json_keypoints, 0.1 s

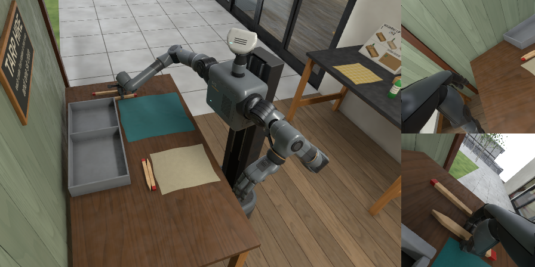R 436 -648 20, 0 0 -100, -18 -98 0, 24, tips 17 27 124, 25 67 125, 6 69 124, -14 66 121. L 340 481 336, 0 0 -100, -100 0 0, 96, tips 17 13 122, 29 -106 123, 6 -107 125, -18 -107 121. Base. Camera 844 854 1129, -42 -59 -69, -85 53 7
{"right": {"points": [436.1, -648.1, 139.6, 440.0, -625.8, 19.6, 431.9, -669.6, 19.5], "thumb": [16.9, 26.7, 123.8], "index": [25.3, 66.8, 124.8], "middle": [5.6, 68.6, 124.3], "ring": [-14.2, 65.7, 121.3]}, "left": {"points": [340.4, 481.4, 456.3, 282.4, 481.4, 336.3, 398.4, 481.4, 336.3], "thumb": [16.9, 12.7, 121.9], "index": [29.1, -106.0, 123.5], "middle": [5.6, -107.0, 124.6], "ring": [-18.0, -107.0, 121.0]}, "base": [0.0, 0.0, 0.000]}

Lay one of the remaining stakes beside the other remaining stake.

{"right": {"points": [436.1, -648.2, 139.6, 439.4, -629.5, 19.7, 432.6, -665.9, 19.6], "thumb": [16.9, 30.7, 123.8], "index": [24.3, 61.8, 124.8], "middle": [5.6, 64.6, 124.3], "ring": [-13.2, 59.7, 121.3]}, "left": {"points": [340.4, 481.6, 456.2, 282.4, 481.6, 336.2, 398.4, 481.6, 336.2]}}
